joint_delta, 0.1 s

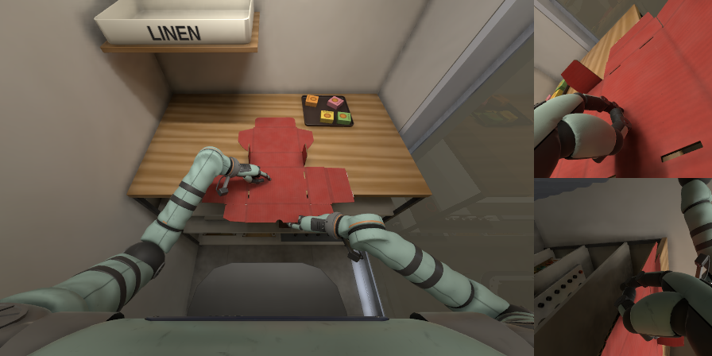R joints 3 46 -38 135 46 -58 -30, 314 -121 835, 56 0 -83, 0 100 0, 0, tips 27 66 79, 28 92 101, 5 34 53. L joints 26 14 -20 94 74 -85 -15, 457 43 821, 5 -13 -99, -36 92 -14, 0, tips 28 -66 79, 23 -93 102, 4 -34 54. Torso joints 275. Base. Head 0 52. Camera 110 -1 1390, 54 0 -84, 0 -100 0

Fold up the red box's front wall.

R525487535524545418573500t500500501i497499501m500500500 L504499492489486492507500t500500501i499518504m500500500 B500500500
